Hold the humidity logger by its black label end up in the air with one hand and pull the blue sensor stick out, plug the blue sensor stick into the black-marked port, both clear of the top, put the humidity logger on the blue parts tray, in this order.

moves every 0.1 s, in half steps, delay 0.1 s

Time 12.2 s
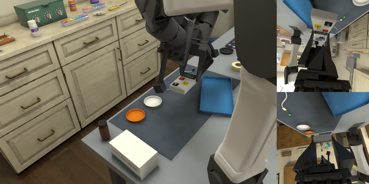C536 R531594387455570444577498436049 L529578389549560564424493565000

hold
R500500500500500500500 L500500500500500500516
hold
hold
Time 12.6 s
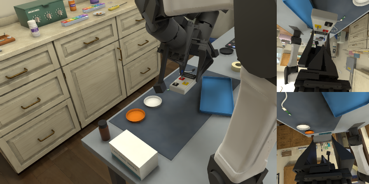C536 R531594387455570445576498435049 L530578389549560563424494565016

hold
hold
L497506503
L497516503500500500500
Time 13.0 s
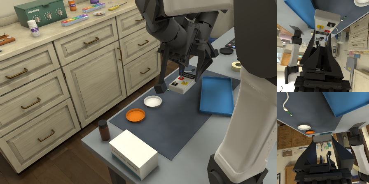C536 R531594387455570445576498435049 L530578389549560563424493565016

L496526502497500499500
L496534502
L496536502
L494538501496498500500
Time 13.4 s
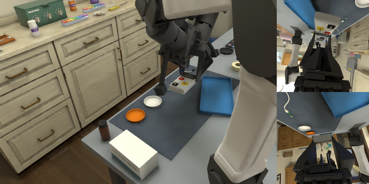C536 R532595388455571446576498435049 L530581389551559563425494566016

L491534500
L494524501
hold
hold
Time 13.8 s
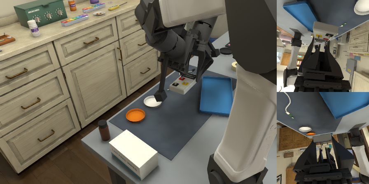C536 R532595388455572446575497434049 L529585389551560562424496565016

hold
L492504508502502499500
L491506515504504498500
hold
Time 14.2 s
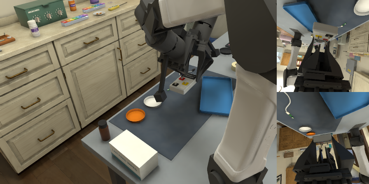C536 R532595388455572446575497434049 L529586389551559562425496566016

hold
L497500508
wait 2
L502502505502502499500
L506506504
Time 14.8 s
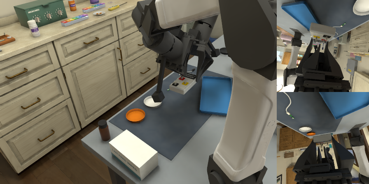C536 R532595388455572446575497434049 L529586390553559562426496567016

L503506503501502497500
hold
hold
hold
L503506503500502500484
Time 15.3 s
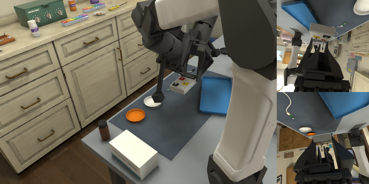C536 R532595388456572446575497434049 L529586390553558562426496567016

hold
L503504501
hold
hold
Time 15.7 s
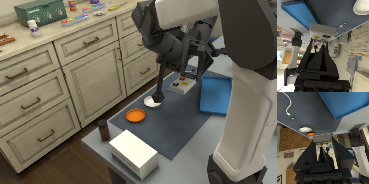C536 R532595388456572447575497434049 L529586390553558562426496567002

hold
L501490502501500502500
L499476503502500504500
L497464503504500505500
L498456505
L501450506508502503500
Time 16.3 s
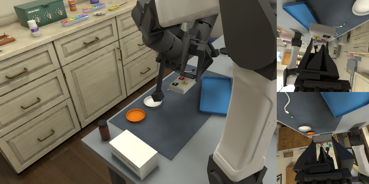C536 R531594387455570445576497435049 L528585389551560561425496566002

L501444508510502502500
L500456509
hold
hold
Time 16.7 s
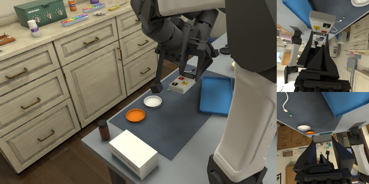C536 R531594387455570444576497435049 L528579390551559562425494566002

L490498487502500499500
L476508471497500499500
L472514462495500498500
L475512463496500500500
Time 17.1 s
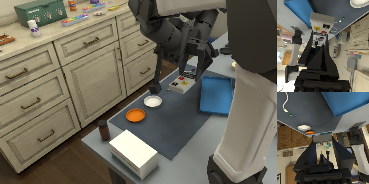C536 R531594387455570444576497435049 L525580387551560562425495566002

L484512474
L492514486
L496512495
hold
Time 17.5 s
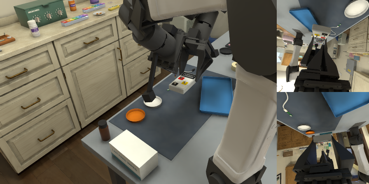C536 R531594387455570444576497435049 L522582383551561561425496566002

hold
hold
L498504496502498499500
L498506495
L500508496499498498500
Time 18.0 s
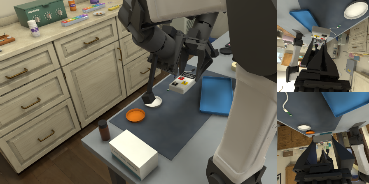C536 R531594387455570444576497435049 L522583382550561562425496566002

L503510501
L501512502
L500518500
L499528498
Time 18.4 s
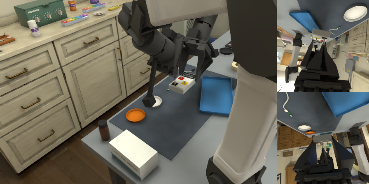C536 R531594387455570445576498435049 L522584382550561562424496565002

L497538497497500499500
L496546495
L492554492491500500500
L490560491
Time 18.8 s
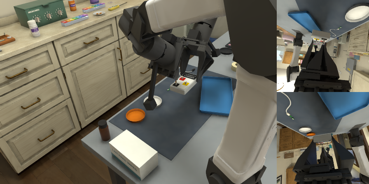C536 R533596389456573447575497434049 L523587383553557563425496567002

L487562490
L485554487
L483540486
L483512486486494508500
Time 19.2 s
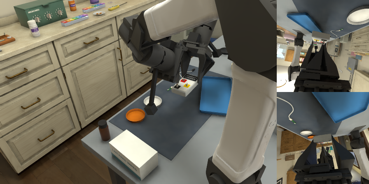C536 R534598389458575449574496433049 L524590384555555563427497568002

L484484488488492512500
L485470487490494513500
L487468490
L491474495
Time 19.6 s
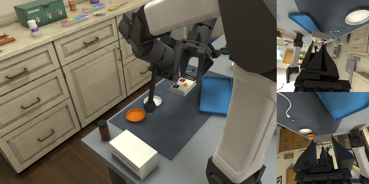C536 R532596388456571445576497435049 L523588382552560561425497567002

hold
hold
hold
L497482503506500504517
hold
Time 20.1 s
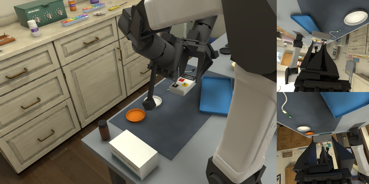C536 R531595387456570444576497435049 L522587382551562560425498566002

hold
hold
L491488495501500502500
L481482482500500500500
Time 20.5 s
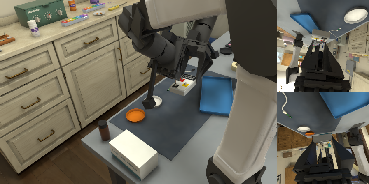C536 R531596387456570444576497435049 L522585381551561561425497566019

R507494501502494504500 L467476464497498499517
R522502506500490500500 L454470450496494500500
R543506509497482499500 L442468438492488501530
R559504520498474501500 L438476429487482501500
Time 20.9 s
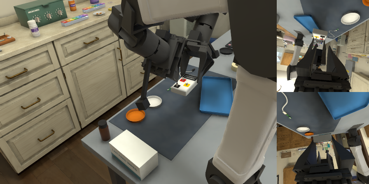C536 R534596388458571443579496438049 L515581374549563560423499564047

R570502526500468504500 L443484431485480500517
R576502528500464504500 L455490443487482499500
R576510528500466504500 L471492465492488501500
R572520530500468504500 L484496483
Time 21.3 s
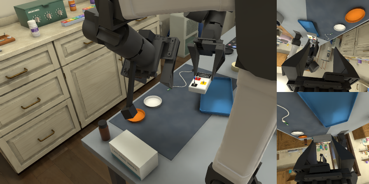C536 R547598393470571436589497455049 L506579363543568560416504555075

R561526524500472504500 L493498494498498501500
R546524515500478504500
R527516508499486503500
R514506503
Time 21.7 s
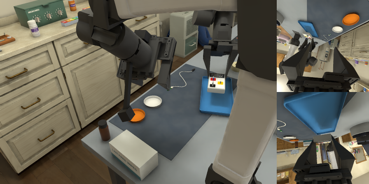C536 R558604397480572433595498470049 L505579362542569560416505554075

hold
hold
hold
R498516501
R500536504497500499500
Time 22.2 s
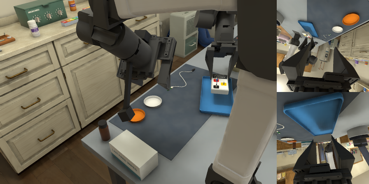C536 R559604398481572433596499472049 L505579362542569560416505554075

R501548506
R501544506
R500532504496500502500
R501524502
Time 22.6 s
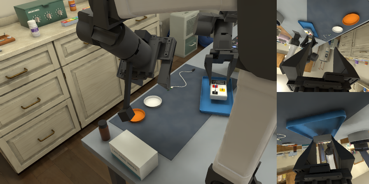C536 R559613399482572433596497471049 L505579362542569560416505554075

R502520499
R502520499
hold
hold
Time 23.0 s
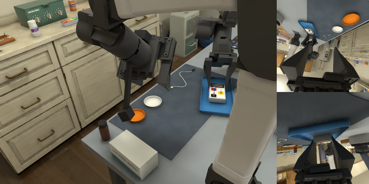C536 R559614399480570431596499471049 L505579362542569560416505554075

R504516500
R502514499500500496512
R501512502
hold
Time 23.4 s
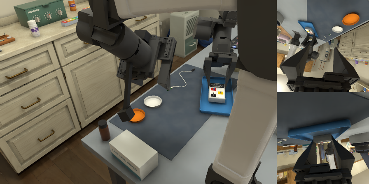C536 R559615399480569431596498471061 L505579362542569560416505554075

hold
R501508502
R501490506502500499500
R501466513501500502505
R504442518
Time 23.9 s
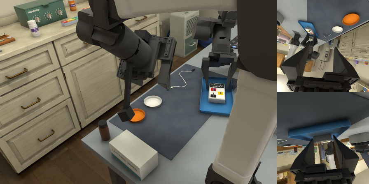C536 R559613400481570431596497471066 L505579362542569560416505554075

R502424525501500502506
R504418529
R505422526501500502503
R507434521
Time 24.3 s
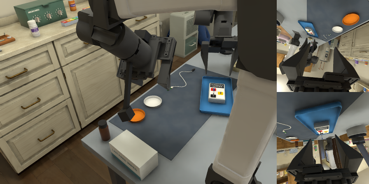C536 R560599405481570431596498471075 L505579362542569560416505554075

R505448515
R502468510
hold
hold
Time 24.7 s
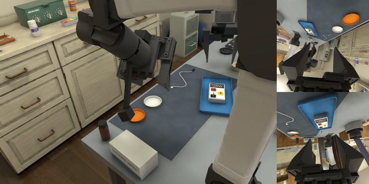C536 R561593407481570432596498471075 L505579362542569560416505554075

hold
hold
R498494501
hold
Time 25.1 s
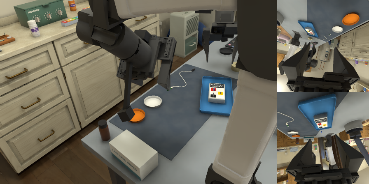C536 R561593407481570432596498471075 L505579362542569560416505554075

hold
hold
hold
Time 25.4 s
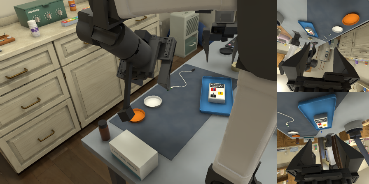C536 R561593407481570432596498471075 L505579362542569560416505554075

hold
hold
hold
hold
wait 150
done
